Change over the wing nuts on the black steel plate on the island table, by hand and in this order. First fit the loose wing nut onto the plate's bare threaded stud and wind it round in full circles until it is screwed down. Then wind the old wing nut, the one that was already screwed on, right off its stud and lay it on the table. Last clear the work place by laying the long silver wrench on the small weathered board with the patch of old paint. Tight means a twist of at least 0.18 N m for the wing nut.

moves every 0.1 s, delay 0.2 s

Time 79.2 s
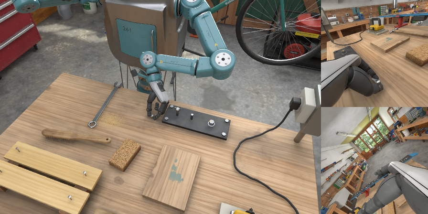C548 R443573435577513438437510423096t515488623i521606624m504606625e363606491 L492689410467585460418495557005t516468625i516440626m506456569e558645436

hold
Li501508497m500500497
L500501500
L500499500m500499497
L500497500501500499500
L500496500502500498500t500492497i501506498
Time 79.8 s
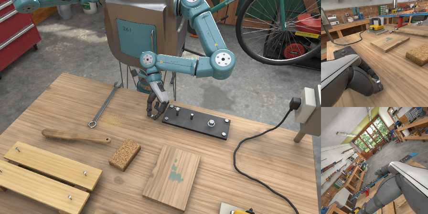C548 R443573435577513438437510423096t515488623i521606624m504606625e363606491 L492689410467585460418495557005t516468625i516440625m506456565e558645436

L499495499505500496500t500495498i500503499m500500501
L498494497510501492500t500496499m500501503e490489493
L497495495515501489500m500501504e484481488
L496496494518501486500e478476486
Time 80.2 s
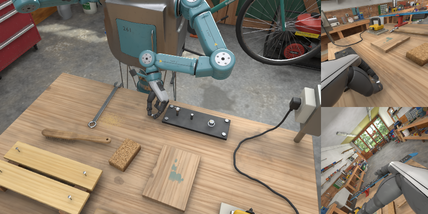C548 R443573435577513438437510423096t515488623i521606624m504606625e363606491 L492688410469588463418495557005t515467624i516440625m506455563e557644435

L495497493520501484500e473473486
L494497493522501483500e469472488
L495499494522501483500t501494499i501505499e467474490
L495500494522501483500t501493498i501506498m500500499e465477493
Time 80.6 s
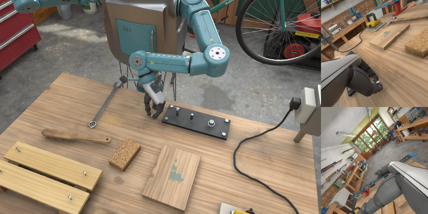C548 R443573435577513438437510423096t515488623i521606624m504606625e364606491 L492687409484597483418497557004t515467624i516440625m506456567e548634430

L495501493522500483500i501507498e461480496
L495501493521500483500t500493498i501508498m500499498e458483499
L495503494521501484500i501507498m500499498e456486502
L496503494520501485500i501506498m500499498e454490506
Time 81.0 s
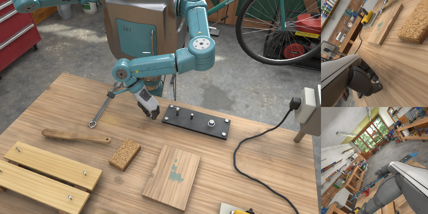C548 R443573435577513438437510423096t515488623i521606624m504606625e363605491 L490686407512597520418498557004t515467624i516441625m506456566e533625426

L497503495516500488500t500496499i500503499m500500499e458496508
L498504497511500491500t501495499i501504499m500501501e468501508
L499505498506500495500i501505499e480503506
L499504498t501496499i501503499m500500502
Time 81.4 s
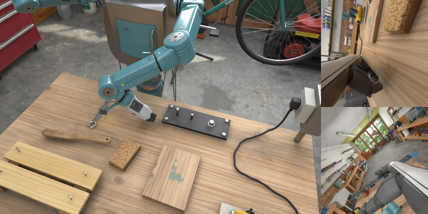C548 R443573434577513438437510423096t515488623i521606624m504606625e364605491 L490687406530585544418499557004t515467624i516441625m506455564e514621428

L500502499m500500502
Lm500500502
Li500504499
hold
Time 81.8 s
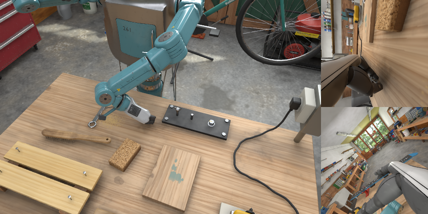C548 R443573435577513438437510423096t515488623i521606624m504606625e363606491 L489688406535579551418500557004t515467624i516440625m507456566e509622430

hold
L500500500t500497499i500503499m500500501
Lt500499500i500501500m500500501
Lt500501500i500499500m500500499
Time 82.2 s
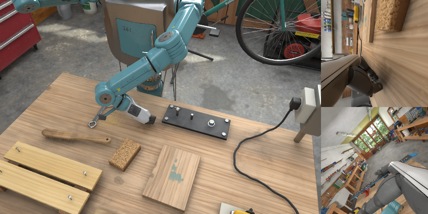C548 R443573435577513438437510423096t515488623i521606624m504606625e363606491 L489689406535579550418500557004t515467624i516440625m507456567e509622430

Lt500501500i500499500m500500499
Lt500502500i500498500
Lt500503500i500497500
Lt500506500i500494500m500500502
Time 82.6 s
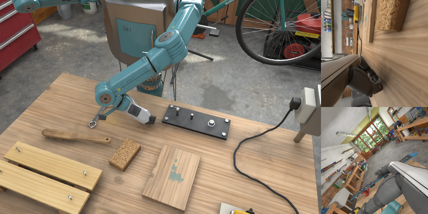C548 R443573435577513438437510423096t515488623i521606624m504606625e363606491 L489689406535579550418500557006t515468624i516439625m507456567e509622430

Lt500510500i499489500m500501503
Lt500509500i499490500m500501504
Lm500501504
Lt500503500m500500504
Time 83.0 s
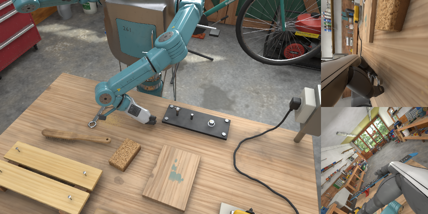C548 R443573435577513438437510423096t515488623i521606624m504606625e363606491 L489689406535579550418500557018t515476625i515430626m507457569e509622430

hold
hold
hold
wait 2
L500499500
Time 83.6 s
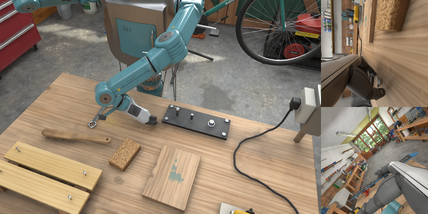C548 R443573435577513438437510423096t515488623i521606624m504606625e363606491 L489689406535579550418500557024t515480624i515426626m507457574e509622430

L500498499
L499496499
L499490499497502502500
L499484499494506505500
L500481499490513510500
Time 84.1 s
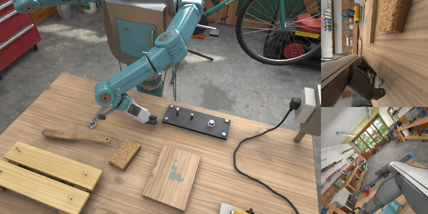C548 R443573435577513438437510423096t515488623i521606624m504606625e363606491 L489687406535579550418500557024t515480624i515426626m507457574e509621430

L500482501488520514500t500496500i500503500e535461494
L501487503490528516500t500494500i500506500e539461497
L502493505493535516500e543469500
L503497505494540515500t500496499
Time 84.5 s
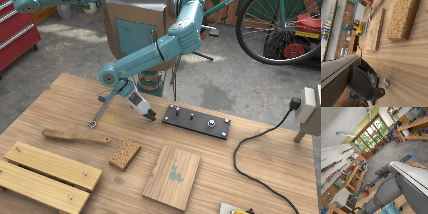C548 R443573435577513438437510423096t515488623i521606624m504606625e363606491 L489680405531591529434498575021t515479625i515427626m507457574e520610427

L503499505495542515500t501493498i501507498m500500498
L502500505497542514500t500499500i500501500m499500501
L502501504498542512500t500502501
L502502502500543510500e554505514
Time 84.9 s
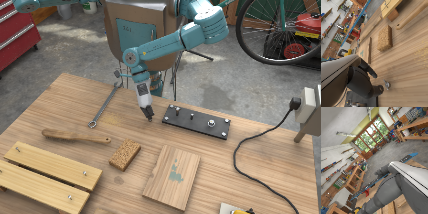C548 R443573435577513438437510423096t515488623i521606624m504606625e363606491 L489679405520598506487497599011t516471623i516434625m507457573e540600428

L502504501503544507500e554511517
L501504500504543505500m500499500e546514517
L502504499503542505500e536515516
L502506500503538504500e525510512
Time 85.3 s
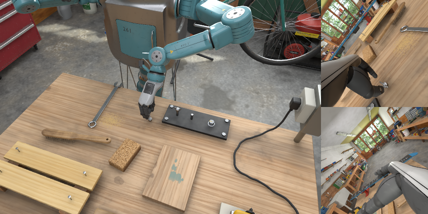C548 R443573435577514438437511423096t515488623i521606624m504606625e363606491 L489680406509600499541498591015t515474625i515432626m506457574e563603434

L501506498503533504500e514510507
L500505497502523503500e507509503
L500505498501512502500e501505500
L500503499500505501500
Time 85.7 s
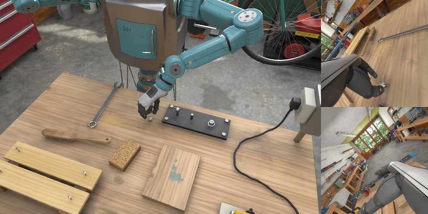C548 R443573435577513438437510423096t515488623i521606624m504606625e363606491 L489682406501600500586499552015t515475625i515432626m506456574e574607439

hold
hold
hold
L501502501500507500500
L501504501500514500500
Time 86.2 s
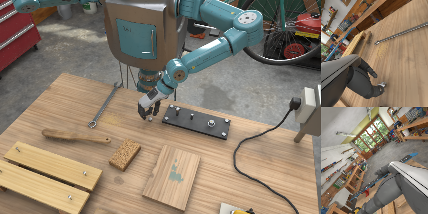C548 R443573435577513438437510423096t515488623i521606624m504606625e363606491 L489683406500600500589500545015t515475625i515432626m506456574e574609439

L501505501500518500500
L500505500501519500500
L500505500500520500500
L500505500500520500500
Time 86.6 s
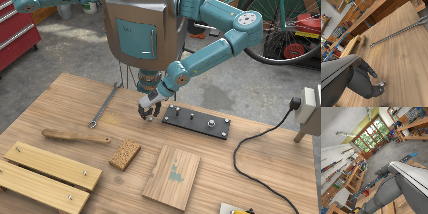C548 R443573435577513438437510423096t515488623i521606624m504606625e363606491 L490685406500600500595500530015t515475625i515432626m506456574e574610439

L500505501500514500500
L500505500500507500500
L500504500
L500503500500501500500
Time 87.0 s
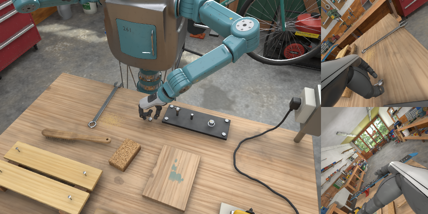C548 R443573435577513438437510423096t515488623i521606624m504606625e363606491 L490686406500600500600500506015t515475625i515432626m506456574e572614437

L500502500
L500502500
hold
L500502500
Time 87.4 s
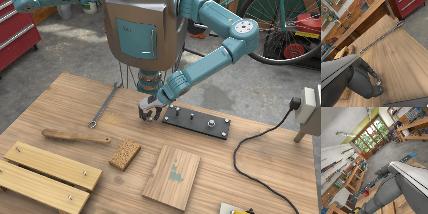C548 R443573435577513438437510423096t515488623i521606624m504606625e363606491 L490688406500600500600500502015t515475625i515432626m506456574e572615437

L500502500
L500502500
L500502500
hold
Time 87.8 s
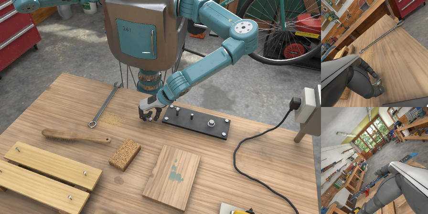C548 R443573435577513438437510423096t515488623i521606624m504606625e363606491 L490689406500600500600500502015t515475625i515432626m506456574e572616437

L500500500
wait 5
Lt500495500i500504500
Lt500494500i500505500
L500501500t500494500i500506500
Lt500495500i501506500
Lt500495500i501506500
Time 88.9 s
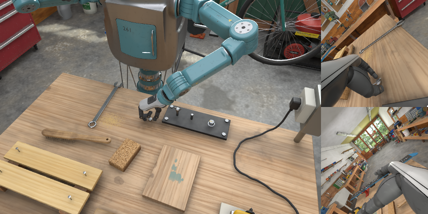C548 R443573435577513438437510423096t515488623i521606624m504606625e363606491 L489689406500600500600500502011t515471625i515435626m506456574e572616437

L501501500t500495500i501507500
Lt500498499i500504499
Lt500493498i501509497m500500498
Lt501488496i502513495m500500497
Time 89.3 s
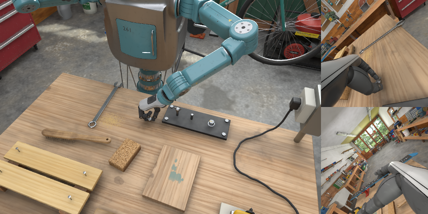C548 R443573435577513438437510423096t515488623i521606624m504606625e363606491 L489689406500600500600500502005t515467625i516438626m506456574e572616437

Lt501486495i502513495m500500497
Lt501485495i502514495m500500497
Lm500500497
Lm500500497
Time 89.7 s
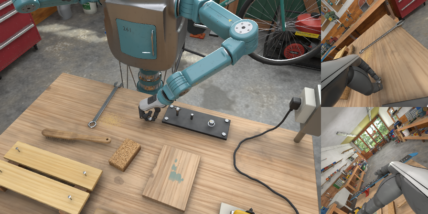C548 R443573435577513438437510423096t515488623i521606624m504606625e363606491 L489689406500600500600500502003t515466624i516441626m506456572e572616437

Lm500500497
hold
Lm500500497
hold
Lm500500497
hold
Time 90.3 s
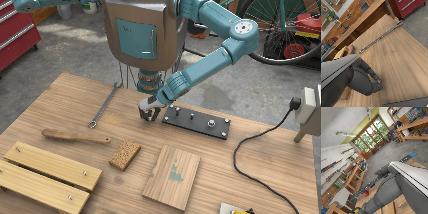C548 R443573435577513438437510423096t515488623i521606624m504606625e363606491 L489689406500600500600500502003t515466624i516441626m506456567e572616437

Lm500499497
L500499500
L500497500
L502491500t501489497i502511497
L504483500t500493498i501507498
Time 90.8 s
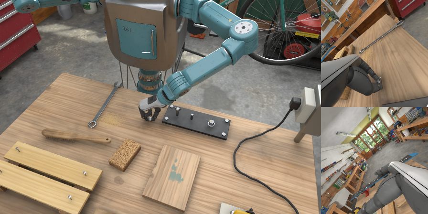C548 R443573435577513438437510423096t515488623i521606624m504606625e363606491 L490689406500600500600500502003t515466624i516441626m506455563e572616437

L508477499499497500500m500501501
L512473499499494500500m500501502
L516475499500487500500
L519480498501479500500m500500502
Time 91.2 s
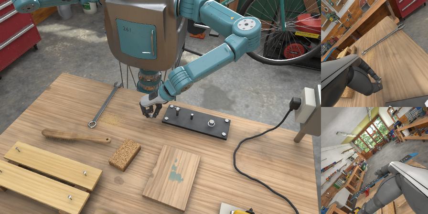C548 R443573435577513438437510423096t515488623i521606624m504606625e363606491 L491683406500600500600500504004t515466624i516440626m506455562e575613439

L520485497501472500500t501492498i502509498m500500501e519489517
L520488496500469500500t501491497i502510497
L522491497500467500500t501489497i502511496m500500499
L526494498500466500500t501488497i501513496
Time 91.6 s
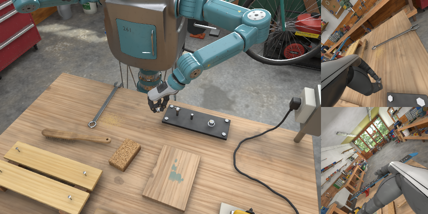C548 R443573435577513438437510423096t515488623i521606624m504606625e363606491 L499674405500600500595500531003t515466624i516440626m506456565e583609446

L532497500500467500500t501486496i501513496m500499498
L537499501500467500500t501485495i502514495
L541502502500467500500
L542503502500468500500
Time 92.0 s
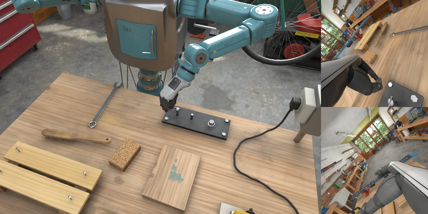C548 R443573435577513438437510423096t515488623i521606624m504606625e363606491 L510671405500600500570500572003t515466625i516441626m506455563e591610454

L536505502500472500500t501486496
L528507501500478499500
L517508501501486499500t501487496
L508507501t501491497i502509497
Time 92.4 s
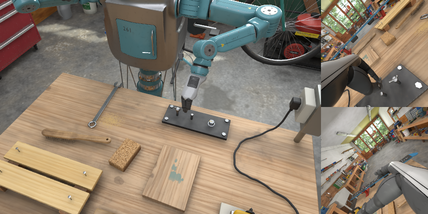C548 R443573435577513438437510423096t515488623i521606624m504606625e363606491 L527672406499600499531501595003t515465624i516441626m506455563e599615465

L502505500500498500500t501493498i501507498m500501501
hold
Lm500501502
L500500500
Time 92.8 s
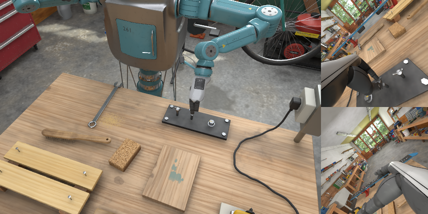C548 R443573435577513438437510423096t515488623i521606624m504606625e363606491 L532675406500600500519500598004t515466625i516440626m506455563e600617467

hold
hold
L500503501
L501505501
L501506501
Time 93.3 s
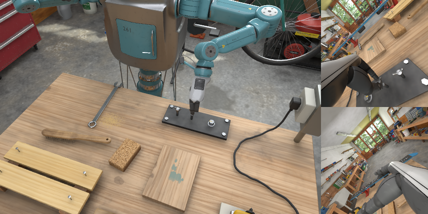C548 R443573435577513438437510423096t515488623i521606624m504606625e363606491 L532675406500600500518500598003t515466625i516440626m506456565e600617466

L500505500
L500504500
L500502500
L500502500t500492498i501508498
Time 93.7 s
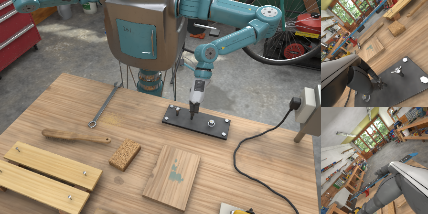C548 R443573435577513438437510423096t515488623i521606624m504606625e363606491 L532677406500600500518500598003t515466625i516440626m506456565e600617466

Lt501491497i502510497m500499500
Lt501489497i502511497m500499499
Lt501488496i502512496
Lt501486495i502514495m500500499
L500502500500504500500m500500499
L500501500500510500500
L500501500500515500500
